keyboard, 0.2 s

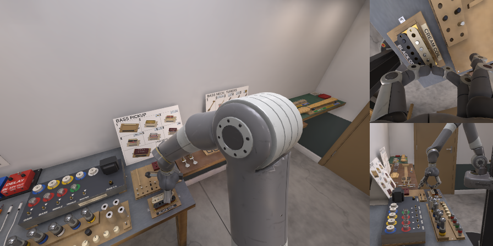R -72 700 386, 1 100 1, 8 -1 100, 0, tips 0 -14 158, 30 99 175, 0 10 160, -30 99 175. Base. Camera 744, 0 58 81, 100 0 0

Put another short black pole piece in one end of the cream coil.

> f5 x1
